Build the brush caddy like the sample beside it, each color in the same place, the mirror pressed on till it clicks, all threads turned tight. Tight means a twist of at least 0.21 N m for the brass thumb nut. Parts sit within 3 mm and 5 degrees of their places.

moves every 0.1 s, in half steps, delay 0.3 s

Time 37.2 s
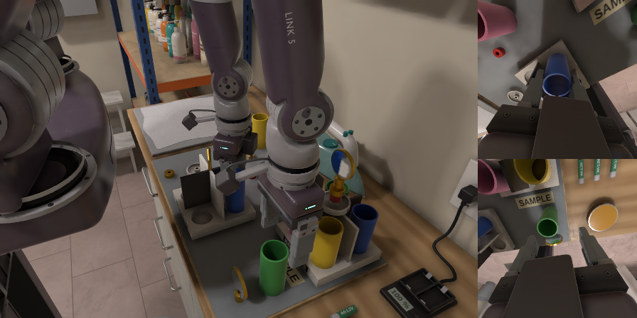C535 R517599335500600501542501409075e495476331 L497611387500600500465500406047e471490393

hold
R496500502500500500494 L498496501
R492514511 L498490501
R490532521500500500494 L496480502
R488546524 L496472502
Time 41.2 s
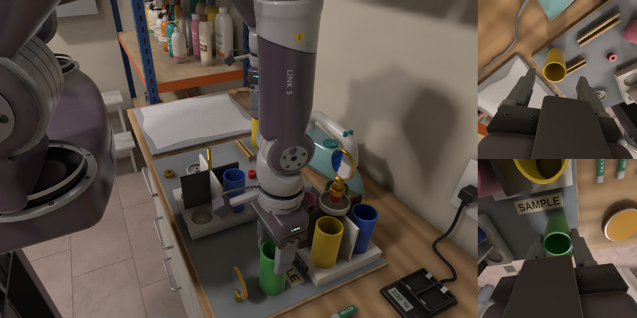C535 R515615340500600500542500409047e503490337 L516605460500600500465500406075e470499439

R481426537500486500500
R473428561500478500500
R466436578499474503500
R463440586501474502500
R464442588501474502500
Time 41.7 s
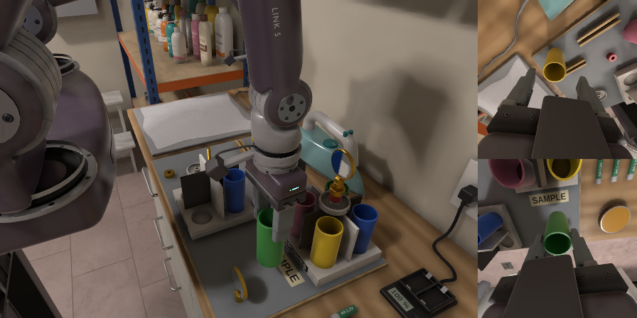C535 R512598346501600500549500413047e493477338 L515605460500600500465500406075e470499439

R463442586501474502500
R461442587503474501500
R461442587503474501500
R461442587501472502500
R462444589501472502500
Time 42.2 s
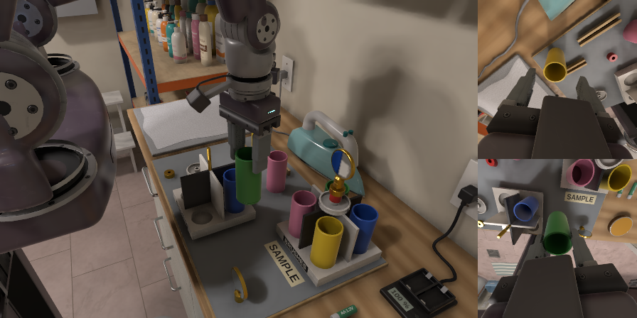C535 R503582369501600499568499427047e477466347 L515605460500600500465500406075e470499439

R460450590501472502500
R461462587501470502500
R467494575503472501500
R474528556503478501500
R483558533501486502500
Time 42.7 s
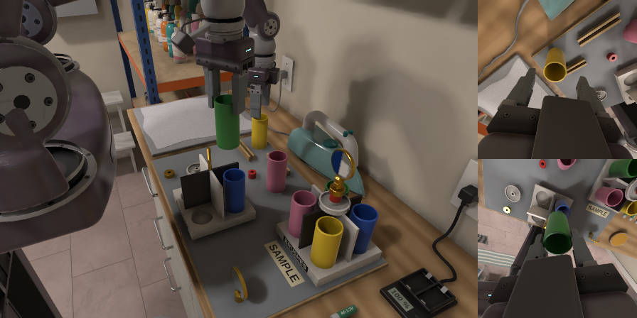C535 R493568394500600499585499447047e466462353 L515605460500600500465500406075e470499439

R490578516501492502500
R496586505502494499500
R497586499502494499500
R498584496502494499500
R497580495502496499500
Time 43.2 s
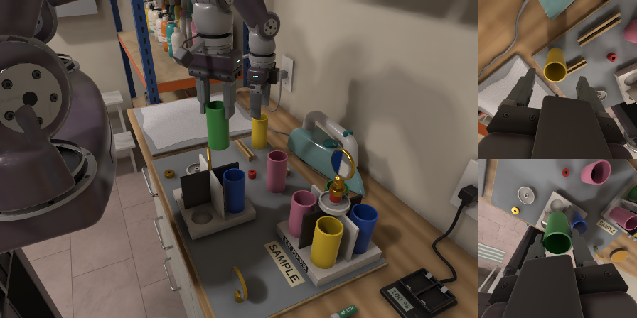C535 R489581405499600499592500460047e466470365 L515605460500600500465500406075e470499439

R498564496
R498544496502498499500
R499522498
hold
R498498496
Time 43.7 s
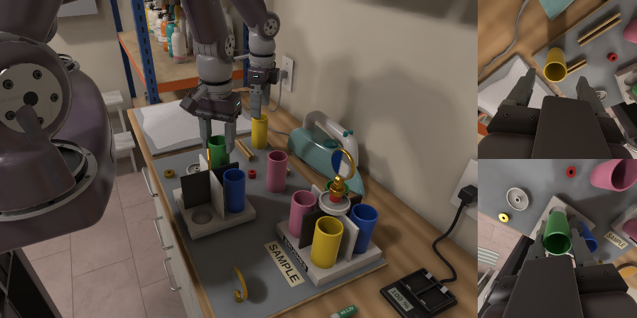C535 R489601405500600500593500464047e471483375 L515605460500600500465500406075e470499439

hold
hold
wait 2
R501498497
hold
hold
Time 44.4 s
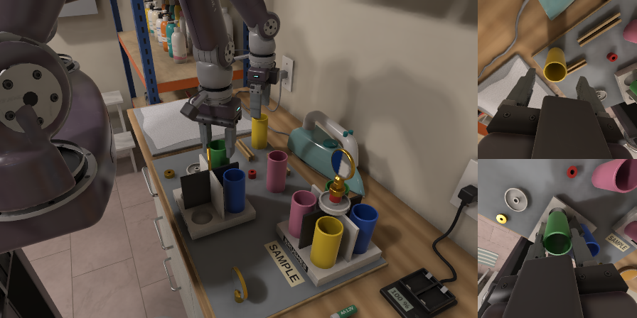C535 R489603405500600500594500465047e472485376 L515605460500600500465500406075e470499439

R498498496
hold
R499506498
R500524500
R500528500
R500520500
R499510498
